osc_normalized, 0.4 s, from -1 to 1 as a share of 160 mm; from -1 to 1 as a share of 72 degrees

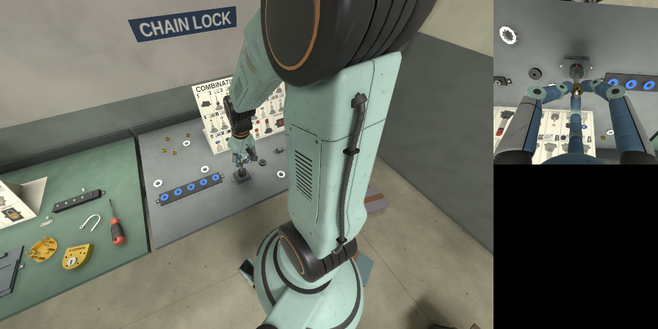R 323 -117 126, -1 0 -100, 72 69 -1, 15, tips 0 -13 146, 14 9 146, -14 8 146. Base. Camera 24 159 672, 41 -41 -82, -71 -71 0

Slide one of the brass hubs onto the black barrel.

[0.001, -0.001, -0.041, 0.000, 0.000, 0.000, 1.00, 0.000, 0.000, 0.000, 0.000, 0.000, 0.000, 0.000, 0.000, 0.000, 0.000, 0.000, 0.000]
